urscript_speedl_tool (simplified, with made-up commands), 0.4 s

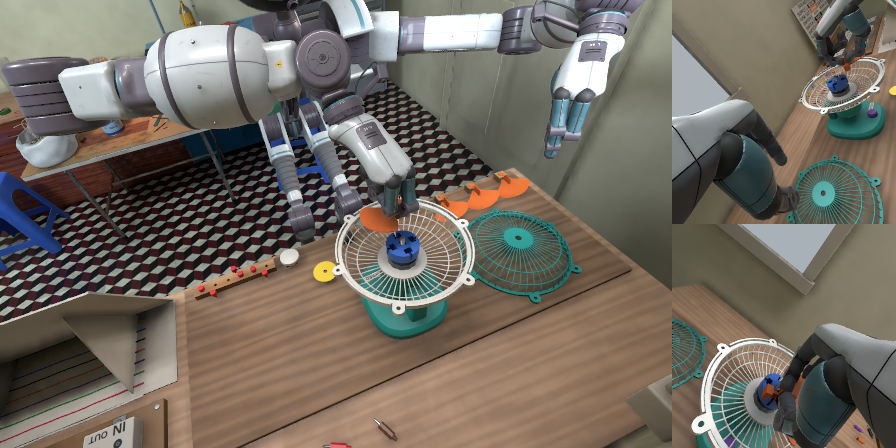R 37 419 403, 3 100 -9, 48 -9 -87, 0, tips 24 47 133, 29 66 135, 9 56 79. L 342 393 517, -7 98 -16, 41 17 89, 19, tips 21 -31 153, 22 -86 155, 9 -54 93. Base. Camera 1454, -10 73 67, 99 13 0

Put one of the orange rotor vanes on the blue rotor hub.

right: speedl(in_tool([-0.087, 0.075, 0.051, -0.03, -0.06, 0.50]), a=5)
right: rq_move(254)
right: set_thumb([0.000, 0.000, 0.000])
right: set_index([0.000, 0.000, 0.000])
right: set_middle([0.000, 0.000, 0.000])
left: speedl(in_tool([0.000, 0.000, 0.000, 0.00, 0.00, 0.00]), a=5)
left: rq_move(215)
left: set_thumb([0.000, 0.000, 0.000])
left: set_index([0.000, 0.000, 0.000])
left: set_middle([0.000, 0.000, 0.000])
set_base([0.000, 0.000, 0.000])
